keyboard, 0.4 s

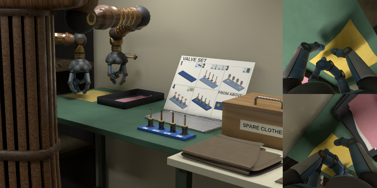R -142 457 2633, 0 100 0, -66 0 -75, 0, tips 0 35 114, 32 0 179, 0 -7 140, -17 0 179. L -344 488 2531, 0 100 0, -75 0 66, 29, tips 0 17 179, 37 0 179, 0 -32 179, 26 0 114. Base. Camera 1377, 0 20 98, 100 0 0

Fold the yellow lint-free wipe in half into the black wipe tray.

R> a37 f19 w28 thumb 0 0 2 middle 0 -1 -1 L> f2 s1
